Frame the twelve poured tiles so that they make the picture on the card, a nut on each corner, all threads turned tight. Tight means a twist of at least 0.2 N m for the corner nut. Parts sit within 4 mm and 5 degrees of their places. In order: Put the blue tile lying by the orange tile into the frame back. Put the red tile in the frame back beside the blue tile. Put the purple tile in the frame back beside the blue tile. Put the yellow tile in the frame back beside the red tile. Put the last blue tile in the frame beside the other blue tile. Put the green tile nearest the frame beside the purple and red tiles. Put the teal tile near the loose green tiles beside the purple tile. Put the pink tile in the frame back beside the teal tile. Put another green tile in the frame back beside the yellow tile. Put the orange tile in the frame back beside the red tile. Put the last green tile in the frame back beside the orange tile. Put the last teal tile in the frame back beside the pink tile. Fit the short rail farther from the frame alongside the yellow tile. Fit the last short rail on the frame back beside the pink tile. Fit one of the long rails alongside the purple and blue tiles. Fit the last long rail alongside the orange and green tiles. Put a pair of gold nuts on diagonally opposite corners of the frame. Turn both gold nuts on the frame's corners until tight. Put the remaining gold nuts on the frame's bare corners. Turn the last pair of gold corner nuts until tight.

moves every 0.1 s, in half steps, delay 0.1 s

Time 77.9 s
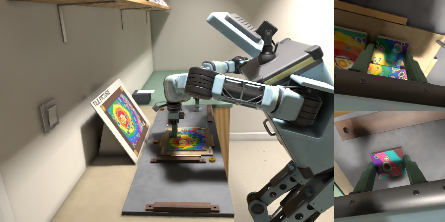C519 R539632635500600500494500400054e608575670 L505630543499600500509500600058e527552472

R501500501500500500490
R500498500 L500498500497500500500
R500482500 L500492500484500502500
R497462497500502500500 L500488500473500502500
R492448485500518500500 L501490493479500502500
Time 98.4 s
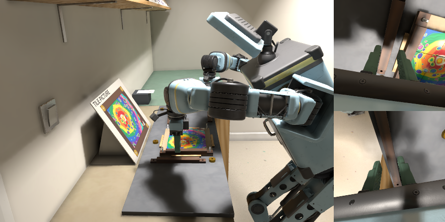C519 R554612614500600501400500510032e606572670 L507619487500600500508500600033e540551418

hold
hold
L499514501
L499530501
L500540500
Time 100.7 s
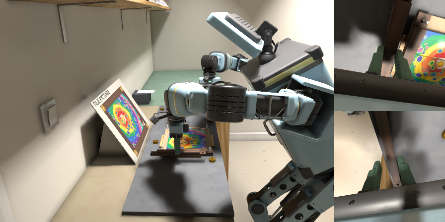C519 R554612614500600501400500509032e606572670 L507621490500600500508500600023e538553419

L517486596
L519498606
L522500605501500501500
L520500604
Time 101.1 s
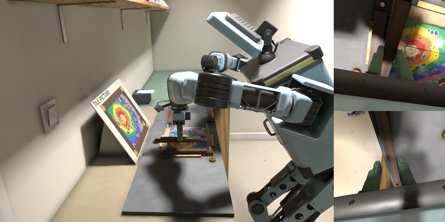C519 R554612614500600501400500510032e606572670 L511618513500600500508500600023e531548440

L520500604
L520500604e489496599
L520500604
L520498604
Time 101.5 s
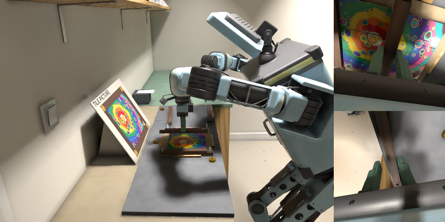C519 R554612614500600501400500509032e606572670 L515618533500600500508500600023e528548455

L522498603
L519500594
L517502582
L510504559
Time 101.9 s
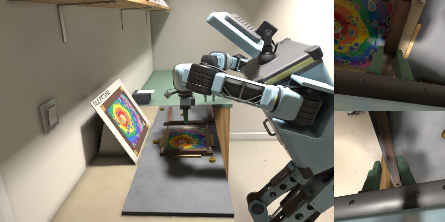C519 R554612614500600501400500510032e606572670 L519618554500600500508500600023e529550476

L507508537
L503506517
hold
hold
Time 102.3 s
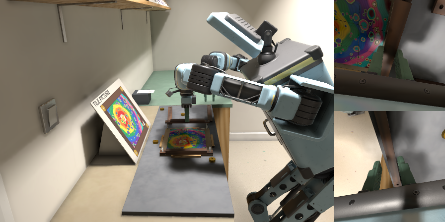C519 R554612614500600501400500509032e606572670 L520619561499600500508500600023e530552485

R501522501 L499504499
R500546503 L499508499
R500564503 L499510499
R501568501 L501510499
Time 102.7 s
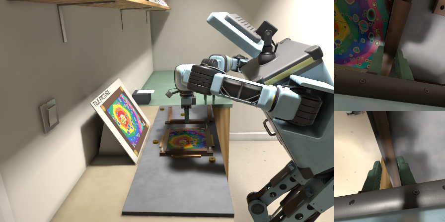C519 R554621614501600501400501510032e607573670 L520621561499600501508500600023e530552485

R501556501 L501512501
R500538500 L502514504
R500518500 L500520503
L500526503
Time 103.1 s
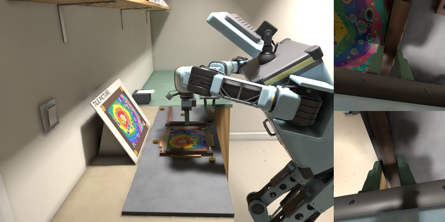C519 R555630614500600501400500509032e608575670 L520624561499600500508500600023e530554486

R500500500 L499524501500500500500
L499516501
L499508501
hold
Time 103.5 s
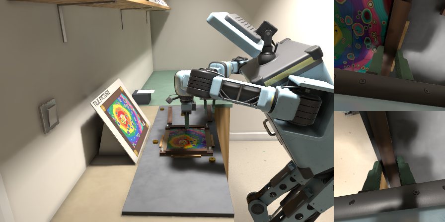C519 R555630614500600501400500510032e608575670 L520628561499600500508500600023e530556486

hold
R500500500500500500468 L501500501500500500510
L501500501500500500507
hold
hold
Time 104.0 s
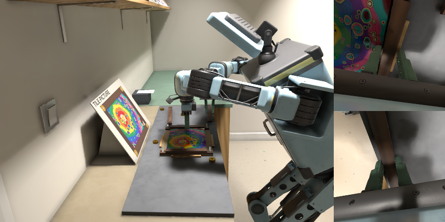C519 R555630614500600501400500510023e608575670 L520628562499600500508500600030e530556487

L499500499
hold
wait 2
R500482500 L498482496500500500504
R498462496 L494466489
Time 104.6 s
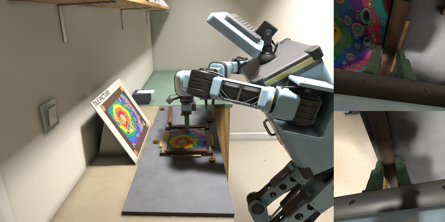C519 R555628614500600501400500510023e608575670 L520627561499600500508500600032e530556486

R496448477 L480466462
R491446454e447488495 L468478435500498500500
R486464424 L456490415500496500500
R483486404500498500500 L452498408500496500500
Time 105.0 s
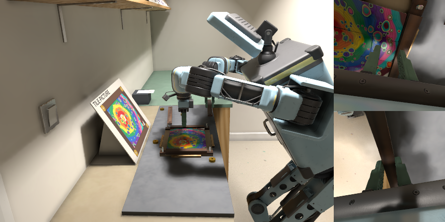C519 R553619608500600501400500510023e602573669 L515621552499600500507500600034e528552478

R484500394 L450502404e493494417
R482500393 L452500405500496500500
R482500393e382502433 L452500405
R484500394497498500500e394496426 L452500405499496499500
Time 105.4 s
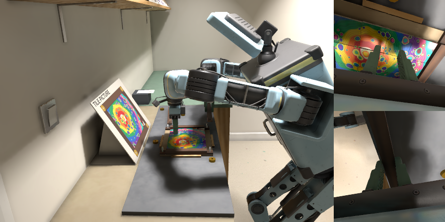C519 R550618585500600502400500509023e577575659 L505621531499600501504500600034e527551460

R484500394e403498420 L452500405
R484498394e408498405 L453500407500496500500
R483498396e418500401 L452502405
R483500396500498500500e429496400 L452500405500496500500
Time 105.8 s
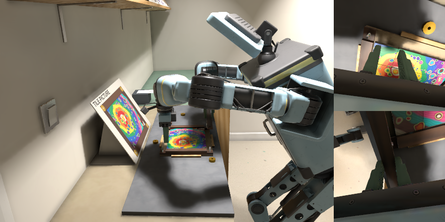C519 R546618559499600502400499508023e550574635 L493621507499600501502499600034e529553440

R483502396 L452500405
R484500397 L452500408499498501500
R486500407499498501500 L456502415499496501500
R486500418 L462500426
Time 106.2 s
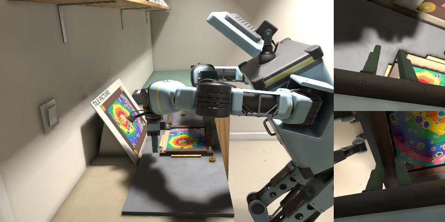C519 R543618537499600502400499507023e539574613 L483621488499600500499500600034e533555429

R490504441 L473500444500498500500
R495508465 L482500464
R498508484 L491500483
L496498496
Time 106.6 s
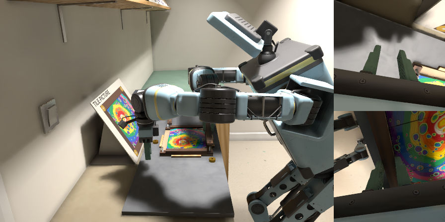C519 R542619528499600502400499506023e537574605 L478621479499600501498499600034e534556426

hold
hold
R499510501
R499520501
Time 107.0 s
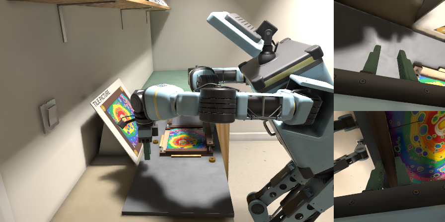C519 R542620528498600501400498506023e536574605 L478621479499600500498500600034e534556426

R499518501
R499512501
R501508501
R503508500
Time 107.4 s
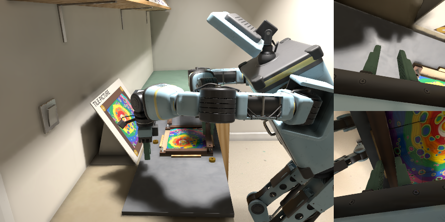C519 R542624529499600501400499506023e537577605 L478621479499600500498500600034e534556426

R503508500
R503508500
R501512501
R500514500
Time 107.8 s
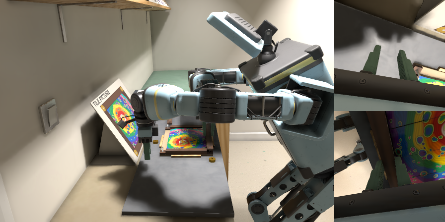C519 R542626529498600502400498506023e537578605 L478621479499600500498500600034e534556426

R500512500
R500506500
R500502500
R500500500500500500510
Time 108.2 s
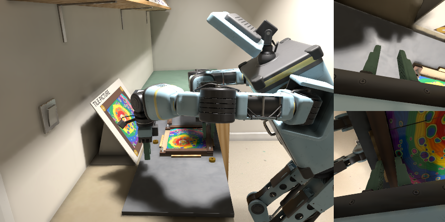C519 R542627529499600502400499506023e537579605 L478621479499600500498500600034e534556426

R500500500500500500507
hold
hold
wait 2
R500492500
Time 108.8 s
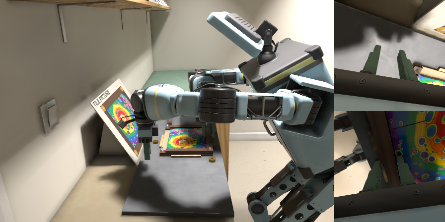C519 R542627529499600502400499506030e537579605 L478621479499600500498500600034e534556426

R499482501500500500503
R492470514e502476516
R484462532
R471468558
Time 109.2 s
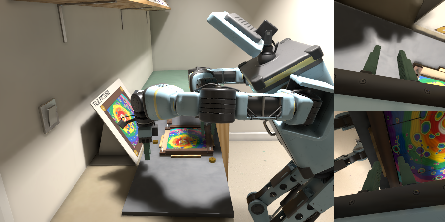C519 R540622532499600502400498506033e537575608 L478621479499600500498500600034e534556426

R459480579499498499500
R453490591
R455492592500498500500
R455492592501498501500
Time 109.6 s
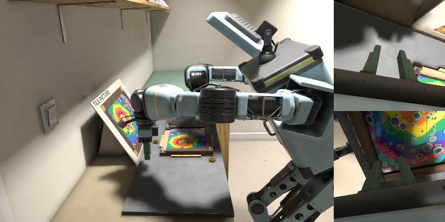C519 R530618550499600501400499505033e544574626 L478621479499600500498500600034e534556426

R455492592501498501500e540492565
R455492592e542488561
R453490591500498500500
R453490591
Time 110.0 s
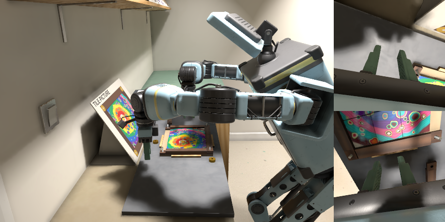C519 R520616570500600501400499503033e553573639 L478621479499600500498500600034e534556426

R453490593501498501500
R453492593
R455492592
R455492592500498500500
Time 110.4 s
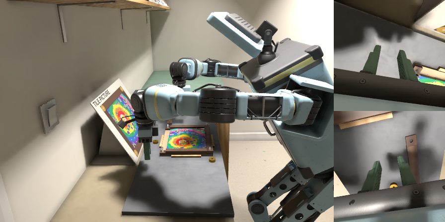C519 R510614590499600501400499502033e560573647 L478621479499600500498500600034e534556426

R455490589
R460492581503498500500e512490511
R465494569e509488508 Le499496501
R473494552
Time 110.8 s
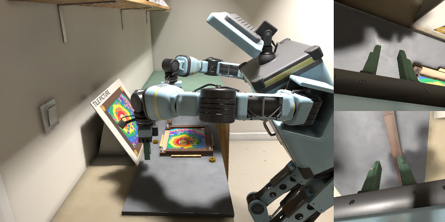C519 R501612607500600501400500501033e563572650 L478621479499600500498500600034e534556426

R481494537
R491500519
R497500506
hold
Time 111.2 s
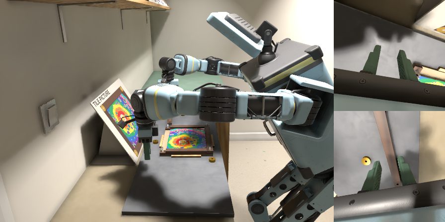C519 R498611612500600502400500501033e564571650 L478621479499600500498500600034e534556426

hold
R500522500
R501546501
R501564501
R501566501
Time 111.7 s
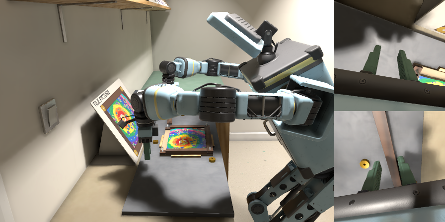C519 R498618612500600502400500501033e564573651 L478621479499600500498500600034e534556426

R501556501
R500538500
R501520499
hold
